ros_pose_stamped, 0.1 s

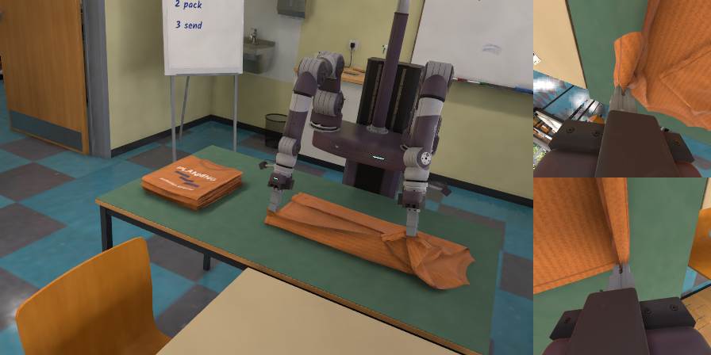R 463 -193 67, 32 0 -95, 95 0 32, 4. L 488 281 154, 34 20 -92, -94 10 -32, 4. Base. Camera 1775 386 820, -83 -39 -41, -46 88 10
right_pose: {position: {x: 0.4634, y: -0.1928, z: 0.0670}, orientation: {x: 0.699, y: 0.697, z: 0.113, w: 0.115}}
right_gripper: {position: 0.0040}
left_pose: {position: {x: 0.4882, y: 0.2806, z: 0.1539}, orientation: {x: -0.671, y: 0.715, z: -0.042, w: 0.195}}
left_gripper: {position: 0.0038}
base: {forward: 0.0000, left: 0.0000, turn_left: 0.000}

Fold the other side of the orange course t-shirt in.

right_pose: {position: {x: 0.4537, y: -0.1936, z: 0.0672}, orientation: {x: 0.698, y: 0.695, z: 0.125, w: 0.121}}
right_gripper: {position: 0.0064}
left_pose: {position: {x: 0.4687, y: 0.2809, z: 0.1551}, orientation: {x: -0.686, y: 0.697, z: -0.049, w: 0.202}}
left_gripper: {position: 0.0054}
base: {forward: 0.0001, left: 0.0000, turn_left: 0.000}
